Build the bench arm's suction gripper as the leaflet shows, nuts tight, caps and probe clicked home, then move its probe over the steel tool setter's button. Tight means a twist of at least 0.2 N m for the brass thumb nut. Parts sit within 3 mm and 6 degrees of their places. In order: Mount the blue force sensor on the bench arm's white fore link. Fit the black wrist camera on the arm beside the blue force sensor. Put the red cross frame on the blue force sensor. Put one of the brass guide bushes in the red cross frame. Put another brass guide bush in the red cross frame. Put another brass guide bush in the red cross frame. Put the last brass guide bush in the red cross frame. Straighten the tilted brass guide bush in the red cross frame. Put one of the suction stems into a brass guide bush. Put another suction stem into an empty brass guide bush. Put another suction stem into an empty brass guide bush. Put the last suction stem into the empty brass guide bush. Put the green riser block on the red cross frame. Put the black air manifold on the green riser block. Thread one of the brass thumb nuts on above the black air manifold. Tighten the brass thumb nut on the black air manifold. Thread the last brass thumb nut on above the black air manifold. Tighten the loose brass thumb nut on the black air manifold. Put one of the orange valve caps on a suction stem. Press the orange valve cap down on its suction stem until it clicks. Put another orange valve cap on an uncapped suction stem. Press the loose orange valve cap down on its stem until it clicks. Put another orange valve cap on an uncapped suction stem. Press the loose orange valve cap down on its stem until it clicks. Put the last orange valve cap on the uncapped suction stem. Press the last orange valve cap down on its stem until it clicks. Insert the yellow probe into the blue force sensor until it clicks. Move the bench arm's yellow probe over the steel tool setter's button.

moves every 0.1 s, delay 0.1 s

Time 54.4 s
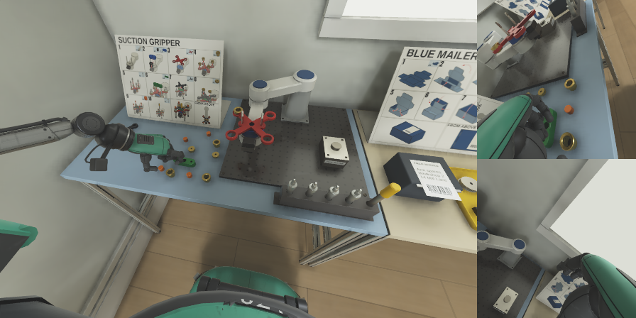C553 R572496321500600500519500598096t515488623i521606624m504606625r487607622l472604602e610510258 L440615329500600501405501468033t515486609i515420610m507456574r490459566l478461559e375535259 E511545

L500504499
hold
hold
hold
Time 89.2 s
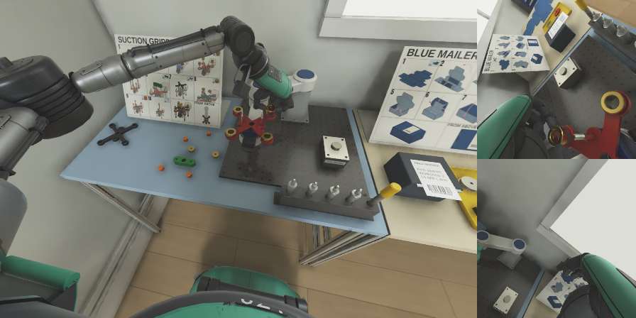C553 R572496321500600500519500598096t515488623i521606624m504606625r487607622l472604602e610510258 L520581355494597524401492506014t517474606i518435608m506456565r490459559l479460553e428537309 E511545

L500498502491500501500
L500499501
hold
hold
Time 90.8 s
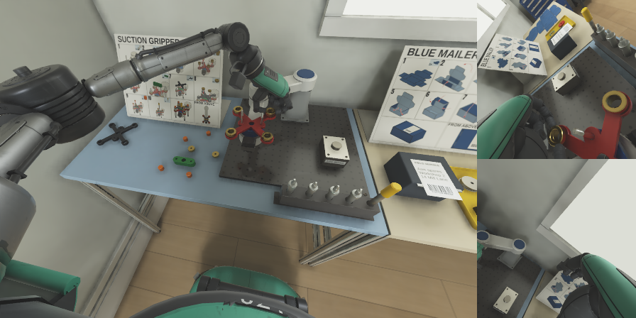C553 R572496321500600500519500598096t515488623i521606624m504606625r487607622l472604602e610510258 L521584356500599513400499508013t517474607i518435608m506456566r490458559l478460554e428541309 E511545

hold
L500500500i500503499m500500501
L500501500t500499500i500501500m500500501
Lt500501500i500499500m500500499
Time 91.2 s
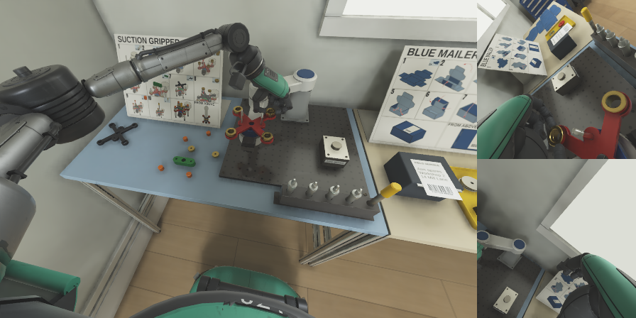C553 R572496321500600500519500598096t515488623i521606624m504606625r487607622l472604602e610510258 L521584356500599513400499508013t517473607i517435608m506456567r490458559l478460554e428541309 E511545

Lt500502500i500499500m500500499
Lt500503500i500498500
Lt500503500i500498500
Lt499505500i499493500m500500502r500500501l500500501
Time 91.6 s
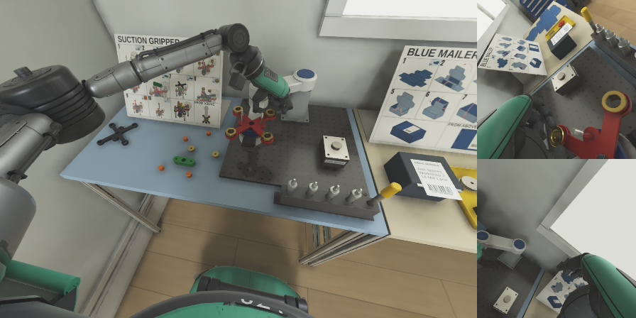C553 R572496321500600500519500598096t515488623i521606624m504606625r487607622l472604602e610510258 L521584356500599513400499508017t517477607i518433608m506456566r490458559l478460554e428541309 E511545

Lt499506500i499490500m500501505r500500502l500500502
Li499493500m500500506
Lm500500505r500500502
Lt499502500i499498500m500500503r500500502l500500502
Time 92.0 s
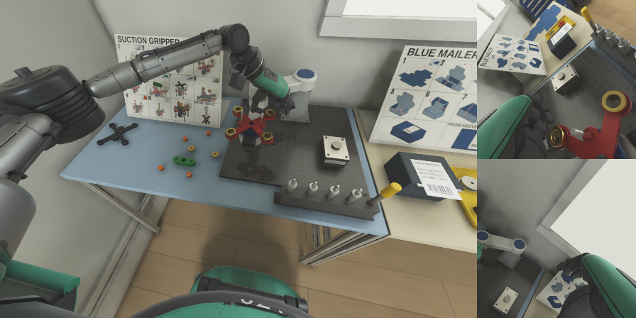C553 R572496321500600500519500598096t515488623i521606624m504606625r487607622l472604602e610510258 L521585356500599513400499508027t516482607i516424608m506456572r490458561l478460556e428541309 E511545

L500500500t499507506i499493506m500500502r500500502
Lt499507508i499493508r500500502
Li499494507m500500501r500500502l501500501
L500497500r500500502l501500501
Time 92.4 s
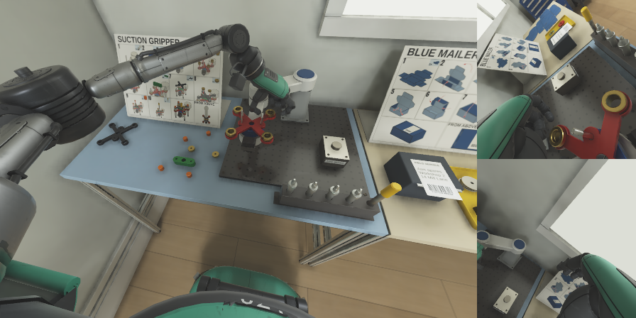C553 R572496321500600500519500598096t515488623i521606624m504606625r487607622l472604602e610510258 L521585356500599513400499508038t515489614i515416616m506456574r490459564l478460557e428541308 E511545

L500490500t500502502i500499501
L500482500t500501501r500501501l500501501
L500477499r500501501
L500476499e500487501
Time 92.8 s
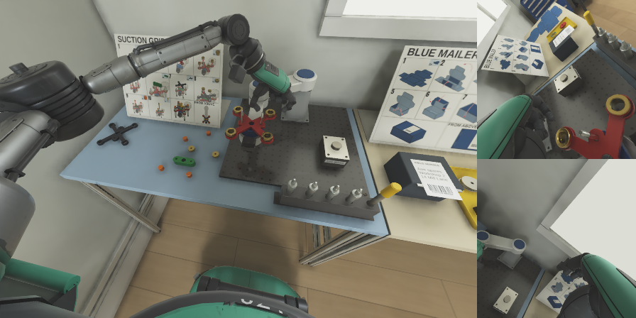C553 R572496321500600500519500598096t515488623i521606624m504606625r487607622l472604602e610510258 L521578356500599513400499508040t515491616i515416617m506456574r490459565l478460559e428539309 E511545

L500484500l501500501
Ll501500501
hold
hold
Lt500501501i500499501m500500501
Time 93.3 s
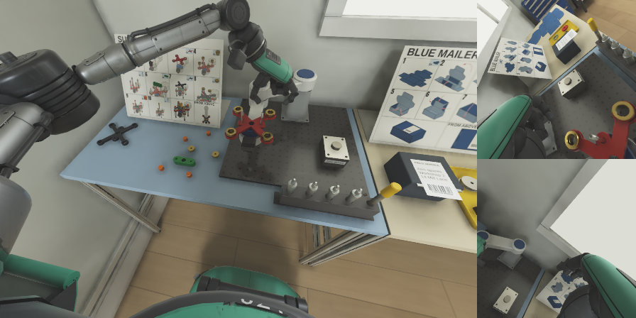C553 R572496321500600500519500598096t515488623i521606624m504606625r487607622l472604602e610510258 L521574356500599513400499508040t515491616i515416617m506456574r490460566l479461560e428536309 E511545

Lt500505504i501494505m499499512
Lt503512507i504486508m499491532
Lt500517507i505485507m499462547
Lt498515503i506490503m501441537
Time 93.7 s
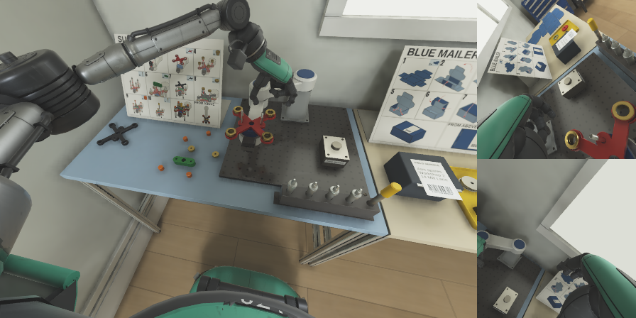C553 R572496321500600500519500598096t515488623i521606624m504606625r487607622l472604602e610510258 L521574356500599513400499508064t517503623i518401625m505447607r490460566l479461560e428536309 E511545

Lt500508500i502493499m501454518
Lt499504499i504496499m501472502
Lm500489499
Lm500493500
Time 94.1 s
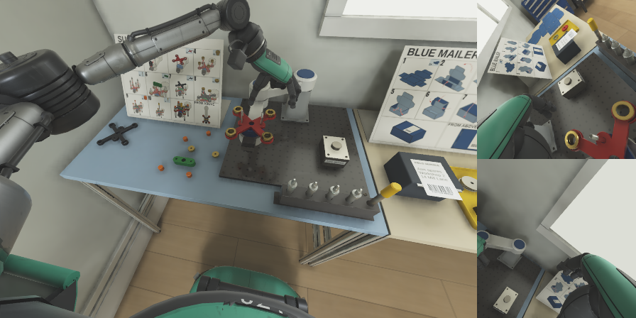C553 R572496321500600500519500598096t515488623i521606624m504606625r487607622l472604602e610510258 L521574356500599513400499508096t515512623i523394624m506397625r490460566l479461560e428536309 E511545

hold
L500494499t500490501i500509501m500507500
L500482496500501500500t500484501i500515501m500512500
L502474488499506501500t500485501i500515501m500512500
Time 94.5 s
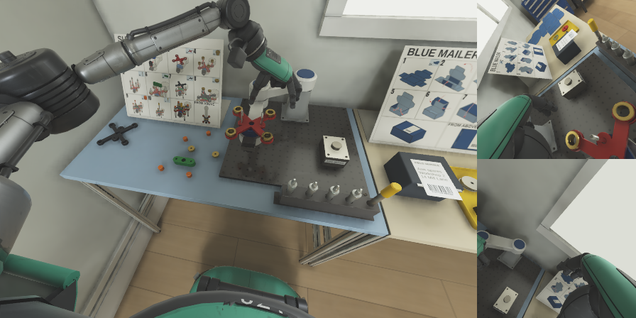C553 R572496321500600500519500598096t515488623i521606624m504606625r487607622l472604602e610510258 L521571355500599513400499508086t515503624i524403625m506401625r490460566l479461560e428535309 E511545

L505475475498514502500t500487500i500512500m500512500
L508484463497521502500t500487500i500513500m500512500
L510497457496525502500t500487500i500512500m500512500
L510510454496527502500t500494500i500505500m500512500e511506502
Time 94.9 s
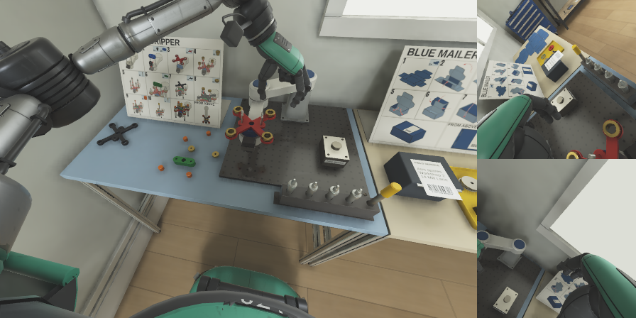C553 R572496321500600500519500598096t515488623i521606624m504606625r487607622l472604602e610510258 L524565341500600510406497534054t515487624i524420625m506416625r490460566l479461560e431534310 E511545

L510517453496527502500t500497500i500504500m500505500e512507502
L510521453496527502500t500498500m500505500
L510523453496527501500t500497500i500503500m500501500l500500499
L509523455496526501500t501500500m500502500l500501500
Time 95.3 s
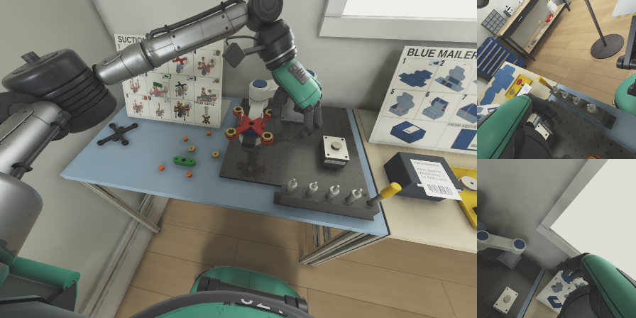C553 R572496321500600500519500598096t515488623i521606624m504606625r487607622l472604602e610510258 L528573322501600505427497568045t515483624i524423625m506423625r490460566l479461560e436539310 E511545

L508526460496523501500t500498500i500502500m500502500
L507529467497518500500t501500500i499500500m500501500
L505530477498513500500t500499500i500499500e509513498
L502528486499508500500i500499500l501499500e505510498
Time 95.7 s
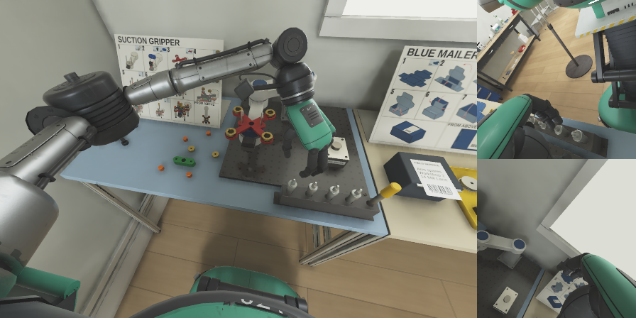C553 R572496321500600500519500598096t515488623i521606624m504606625r487607622l472604602e610510258 L531585308501600501449500586043t515482624i523424625m506424625r490460566l478462560e442545310 E511545

L501523494
L500517498
hold
L500501500500500500500
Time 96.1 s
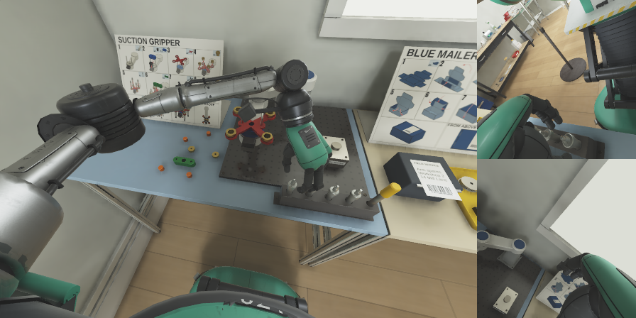C553 R572496321500600500519500598096t515488623i521606624m504606625r487607622l472604602e610510258 L531593306501600500451500587043t515482624i524424625m506424625r490460566l479461560e442549309 E511545

hold
L500500500
L500502500t500495500i500505500m500505500
L500507500
L500511499i500505500m500505500
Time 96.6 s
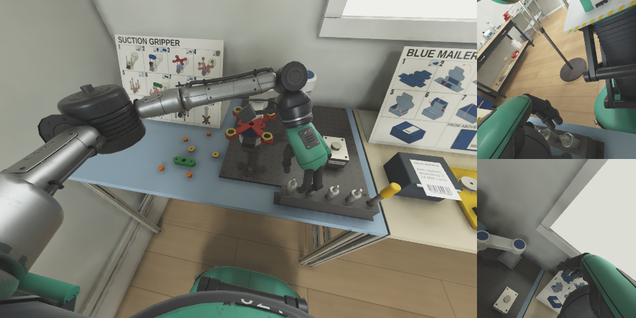C553 R572496321500600500519500598096t515488623i521606624m504606625r487607622l472604602e610510258 L532594306501600500451500587036t515479624i524427625m506428625r490460566l479461560e443549309 E511545

L500512499t500496500i500505500m500505500
L500510500t500496500i500505500m500505500
L500507500t500496500i500505500m500505500
L500504499t500496500i500505500m500505500
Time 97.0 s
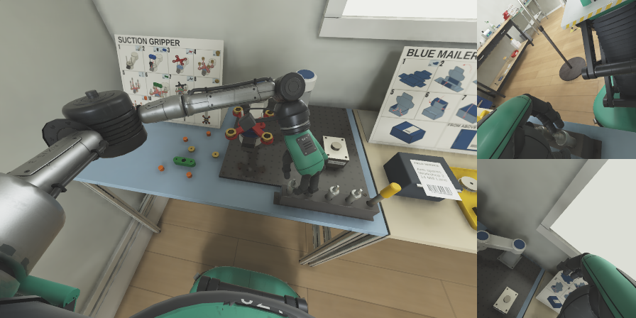C553 R572496321500600500519500598096t515488623i521606624m504606625r487607622l472604602e610510258 L532598306501600500451500587026t515474624i524433625m506434625r490460566l479461560e443551309 E511545

L500502499t500496500i500505500m500505500
Lt500496500i500505500m500505500
Lt500495500i500505500m500505500
Lt499495500i500505500m500505500
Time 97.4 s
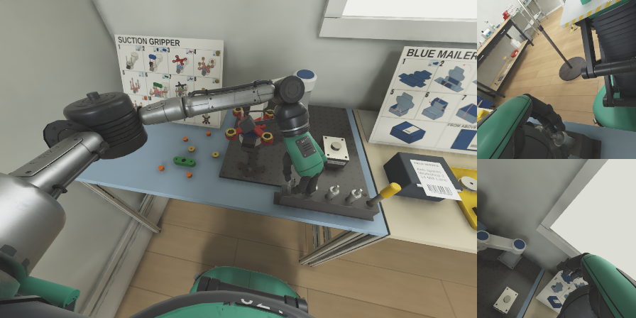C553 R572496321500600500519500598096t515488623i521606624m504606625r487607622l472604602e610510258 L532599306501600500451500587017t515471625i524438626m506439626r490460566l479461560e443552309 E511545

L500499500t499500500i500501500m500506500
Lt500495499i499503499m500502499
Lt501490497i499504498m500503497r500500498l500500498
Lr500500497
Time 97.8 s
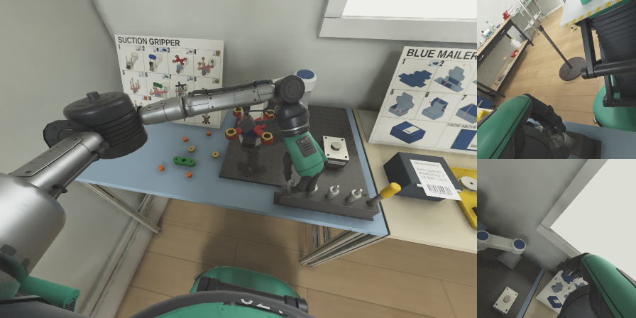C553 R572496321500600500519500598096t515488623i521606624m504606625r487607622l472604602e610510258 L532599306501600500451500587015t515470625i524440626m506441626r490460565l479461559e443552309 E511545

Ll501500497
Lt501492498r500500497
L500495500i499505499r500500497l501500498
L500485500t501492498m500504499l500500498
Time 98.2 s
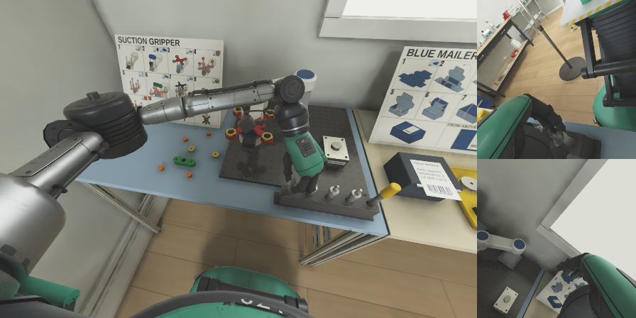C553 R572496321500600500519500598096t515488623i521606624m504606625r487607622l472604602e610510258 L532598306501600500451500587014t515469624i524439626m506440625r490460562l479461556e443551309 E511545

L500472500r500500497l500500498e500486504
L500459500t501491497l500500498e501480505
L499450501r500499497l500499498e502477505
L498445502i499506498l500499498e502476504
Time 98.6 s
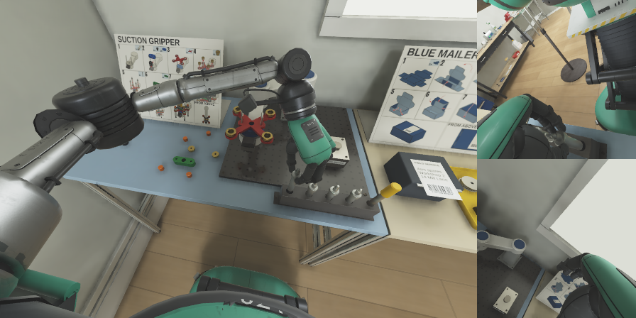C553 R572496321500600500519500598096t515488623i521606624m504606625r487607622l472604602e610510258 L532582306501600500451500587014t516469624i524439626m506440625r490460559l479460553e443544310 E511545

L496444506499499501500t501490498m500505498r500499498l500499498e502475503
L493445510499497501500r500499498e501475502
L490448516500495500500t501489497i499506498l500499499e497476501
L485452523500493500500r500499499l500499499e494477500
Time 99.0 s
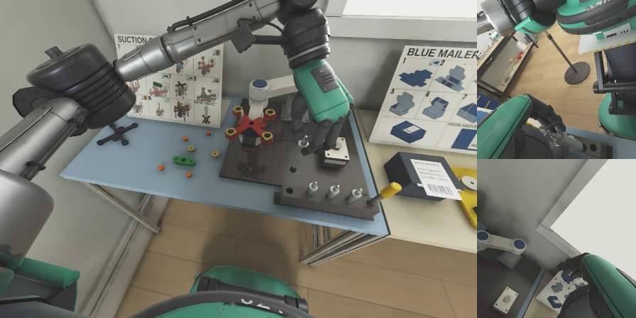C553 R572496321500600500519500598096t515488623i521606624m504606625r487607622l472604602e610510258 L529559310501600500448500585014t515469625i524440626m506441625r490458556l478459551e442533311 E511545

L480459531500492500500r499498499e491480499
L476467538500490500500
L473478543500488501500
L471487546500487501500
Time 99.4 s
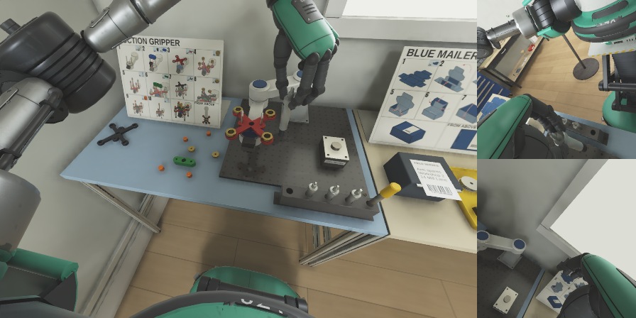C553 R572496321500600500519500598096t515488623i521606624m504606625r487607622l472604602e610510258 L521546323501600500438501578013t515469624i524440626m506441625r490457556l478458551e439528311 E511545

L470494547500487500500
L469497548501487500500
L469500547501487501500e493493498
L470503546501487501500e497493499
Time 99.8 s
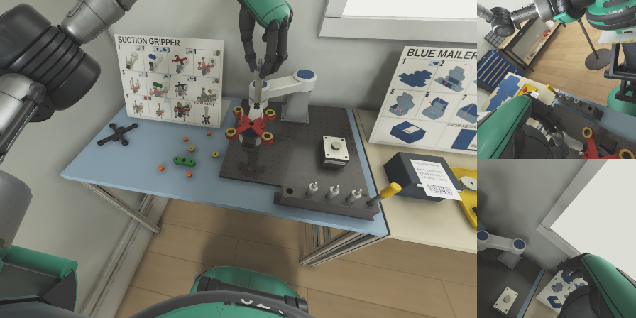C553 R572496321500600500519500598096t515488623i521606624m504606625r487607622l472604602e610510258 L506543345501600500422501563013t515469624i524440626m506441625r489457556l478458551e434525310 E511545

L474509541501488500500e498496500
L481518531501491500500e499504501
L488524520501495501500e498508500
L495524509500498500500
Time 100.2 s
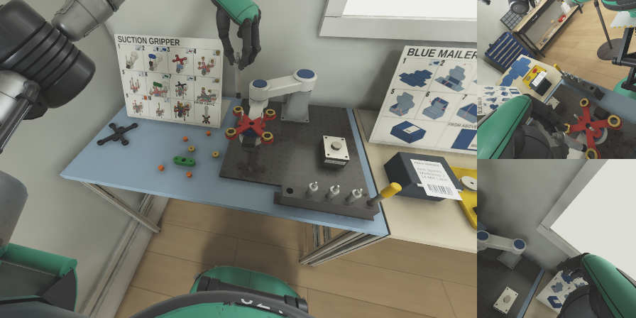C553 R572496321500600500519500598096t515488623i521606624m504606625r487607622l472604602e610510258 L498549358501600500415501553013t515469624i524440626m506441625r489457556l478458551e434525310 E511545

L498518503500499500500
L500509500
hold
hold
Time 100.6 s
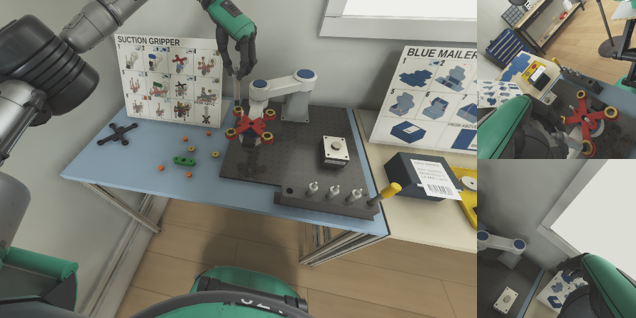C553 R572496321500600500519500598096t515488623i521606624m504606625r487607622l472604602e610510258 L497555360501600500414501551013t515469624i524440626m506441625r489457556l478458551e433528310 E511545

hold
L500503498501500499500
L500506497501500498500
L500508498
L501508499
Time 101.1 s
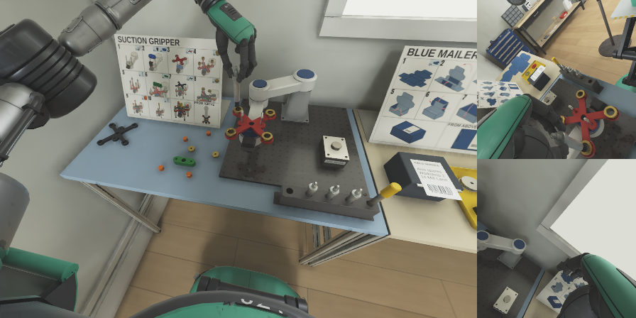C553 R572496321500600500519500598096t515488623i521606624m504606625r487607622l472604602e610510258 L497557359502600501414502551013t515469624i524440626m506441625r489457556l478458551e431530310 E511545

L501509499
L500510500
L499513500
L500518500
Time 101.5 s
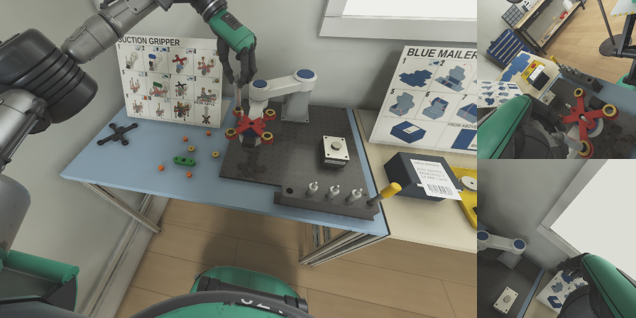C553 R572496321500600500519500598096t515488623i521606624m504606625r487607622l472604602e610510258 L497561359502600501414502551013t515469624i524440626m506441625r489457556l478458551e430532310 E511545

L500523500
L500526500
L500526499
L500523499
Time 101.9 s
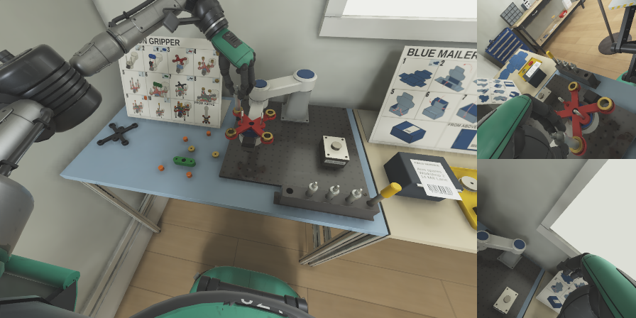C553 R572496321500600500519500598096t515488623i521606624m504606625r487607622l472604602e610510258 L497570359502600501414502551013t515469624i524440626m506441625r489457556l478458551e429536309 E511545

L500517500
L500512500e499502500
hold
hold
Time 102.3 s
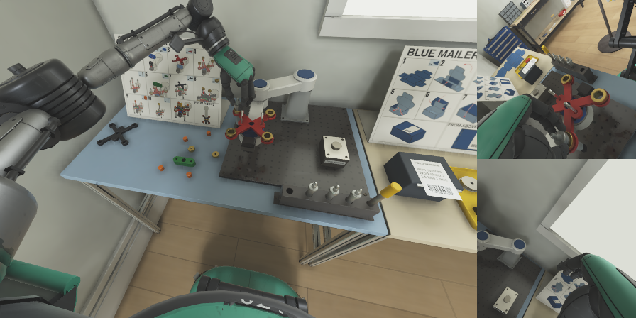C553 R572496321500600500519500598096t515488623i521606624m504606625r487607622l472604602e610510258 L497578359502600501414502551013t515469624i524440626m506441625r489457556l478458551e428539309 E511545

hold
hold
L500501499t501495499i499503499m500503499
Lt501500500i500501500m500501500
L500500500t500501500i500499500m500499500
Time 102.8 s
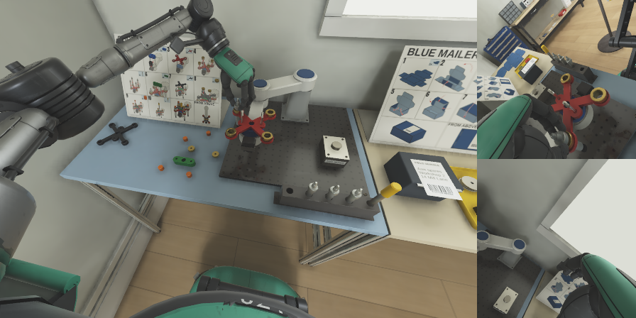C553 R572495321500600500519500598096t515488623i521606624m504606625r487607622l472604602e610510258 L497578359502600501414502551014t516469624i524439626m506441625r489457556l478458551e428539309 E511545

L499496500t500501500i500498500m500498500
L500489500t499501500i500497500m500497500
L501480499t500502500i500497500m500497500
L506470493500502500500t499508500i500491500m500490500r500502504l500501503
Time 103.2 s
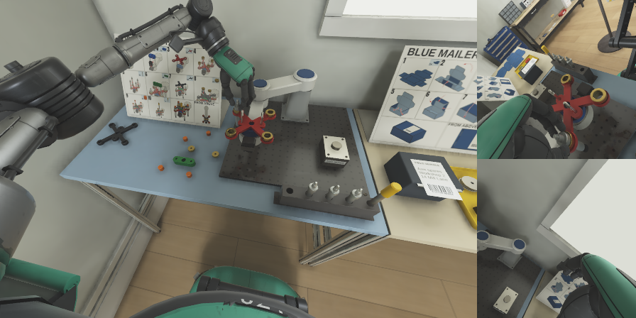C553 R572496321500600500519500598096t515488623i521606624m504606625r487607622l472604602e610510258 L497575359502600501414502551018t516471625i524437626m506438626r489457556l478458551e429538309 E511545

L513465484500504500500t500513500i500487500m500486500
L523476472500507500500t500509500r500502507l501502506
L531491463500510501500r500500504l501501503e506497501
L534502459499512501500r500500504l500500503e509501501
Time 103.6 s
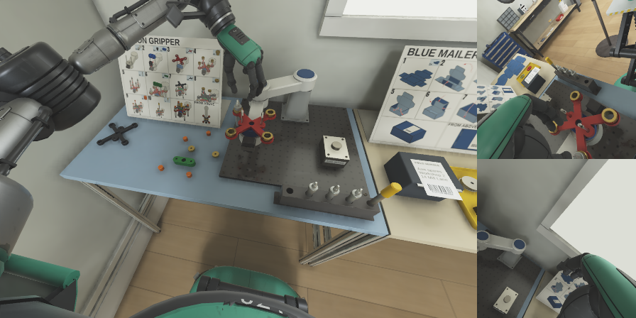C553 R572495321500600500519500598096t515488623i521606624m504606625r487607622l472604602e610510258 L504564351502600501418501558042t515482625i524424626m506425626r490459561l478460556e430535310 E511545

L535506458499512500500l500500502e512503502
L535509458500511500500r500500502
L534508458500511500500r500500502
L534508458500511500500l501500501
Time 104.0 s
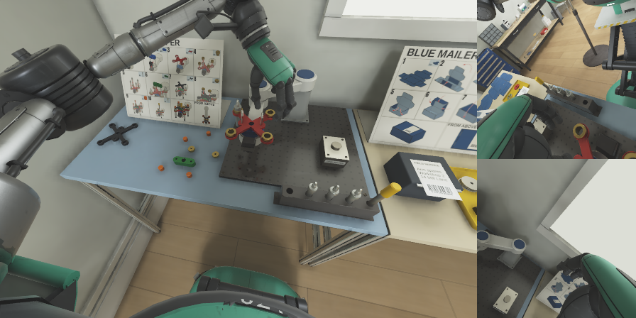C553 R572496321500600500519500598096t515488623i521606624m504606625r487607622l472604602e610510258 L519567333501600501429500571044t515482625i524423626m506424626r490459564l478460558e436537311 E511545

L535509458499511500500r500501501
L534512458500511500500e525505501
L533516460500511500500r500501501l500501501e526505500
L529523464500510500500e525509498
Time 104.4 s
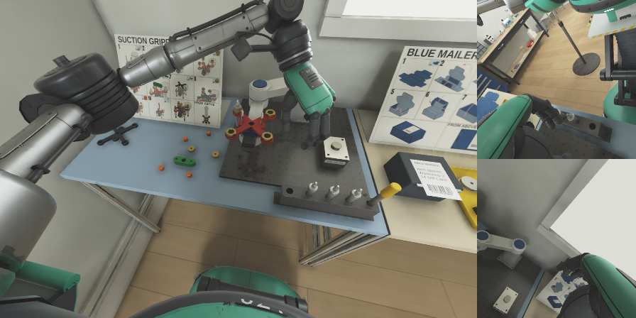C553 R572496321500600500519500598096t515488623i521606624m504606625r487607622l472604602e610510258 L534572316501600500442500581044t515482625i524423626m506424626r490460566l479460559e447539311 E511545

L525530470500508500500e522514497
L517533479500505500500e515517496
L510533487500503499500e508516497
L504528494e503511498
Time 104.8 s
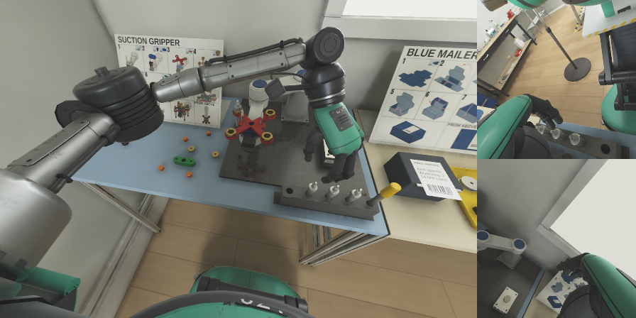C553 R572496321500600500519500598096t515488623i521606624m504606625r487607622l472604602e610510258 L543585305500600500451500587044t515482625i524423626m506424626r490460566l478461560e454545310 E511545

L501522498
L500512500500500500500
hold
hold
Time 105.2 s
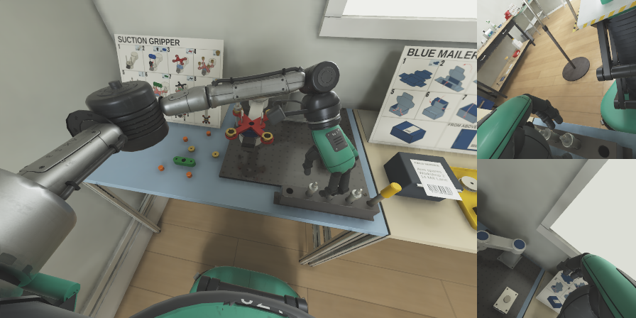C553 R572496321500600500519500598096t515488623i521606624m504606625r487607622l472604602e610510258 L544592304500600500451500587044t515482625i524423626m506424626r490460566l478461560e454548309 E511545

hold
L500504499t500494500i500507500m500506500
L500509499499500499500
L500512499i500507500m500506500
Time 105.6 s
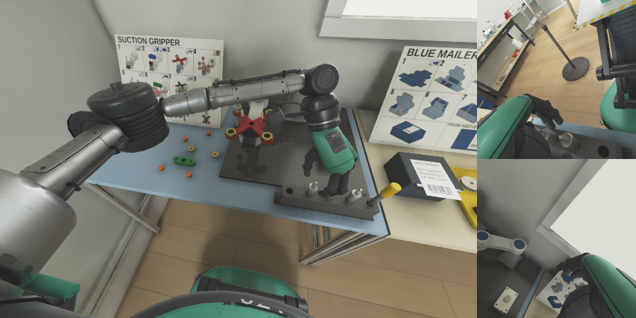C553 R572496321500600500519500598096t515488623i521606624m504606625r487607622l472604602e610510258 L544594303501600500451501587035t516478625i524429626m506428626r490460566l478461560e454549309 E511545

L500511500t499495500i499507500m500506500
L500509499t499495500i500507500m500506500
L500506499t500495500i500507500m500506500
Lt500495500i500507500m500506500
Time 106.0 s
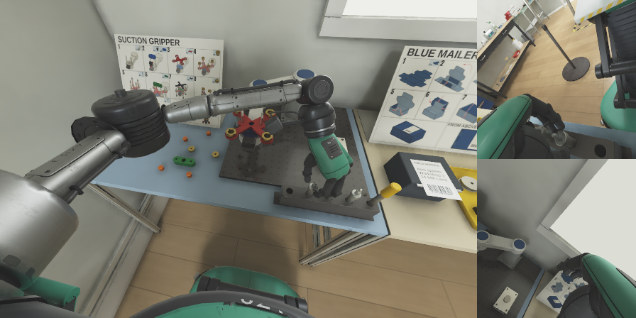C553 R572496321500600500519500598096t515488623i521606624m504606625r487607622l472604602e610510258 L544598303501600499451501587022t515473625i524437626m506435626r490460566l478461560e454551308 E511545

Lt500495500i500507500m500506500
Lt500495499i500507499m500506499
Lt500499499i500502499m500506499
Lt501495499i499505499m500502499
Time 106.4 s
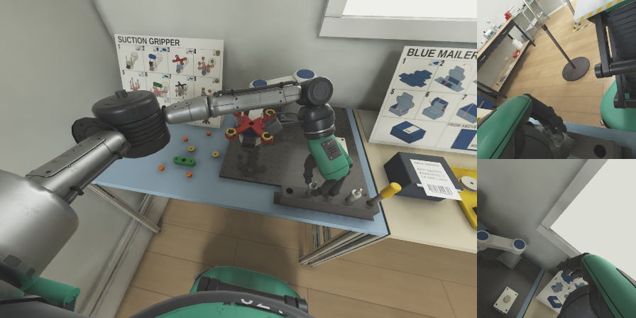C553 R572496321500600500519500598096t515488623i521606624m504606625r487607622l472604602e610510258 L544599303501600499451501587015t515471625i525441626m506440626r490460566l478461560e454551308 E511545

Lt501489497i498506498m500502498r500499498l501499498
Lt501488497r500500497
Lm500503499l501499497
Lr500500497
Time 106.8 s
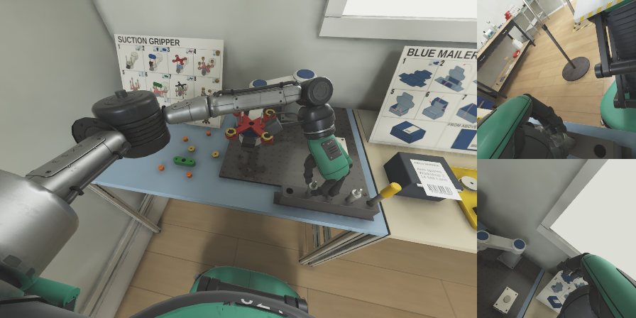C553 R572496321500600500519500598096t515488623i521606624m504606625r487607622l472604602e610510258 L544599303501600499451501587014t514470624i524441626m506440625r490460564l479460558e454551308 E511545

Li499507498m500504499r500500497l501500498
L500498500r500500497l500500498
L500490500
L500479500t502490498r500500497l500500498
L500466500
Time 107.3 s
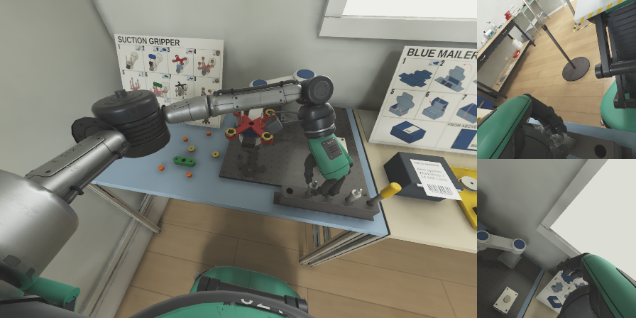C553 R572496321500600500519500598096t515488623i521606624m504606625r487607622l472604602e610510258 L544596303501600499451501587014t514470624i525442626m506440625r490460561l479460555e454549309 E511545

L499458502r500499497l500499498e501479504
L493457515500496501500
L487461529500492501500
L483468538500489500500r500499499l500499498
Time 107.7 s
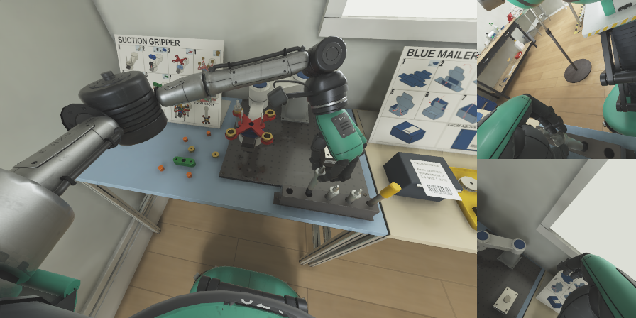C553 R572496321500600500519500598096t515488623i521606624m504606625r487607622l472604602e610510259 L542579308501600500448501585014t515470625i525442626m506441625r490459558l478459553e452541311 E511545

L481472542500488500500
L480474544500487500500
L481474543500487500500t502490497r500499499e490483502
L481474543500487501500
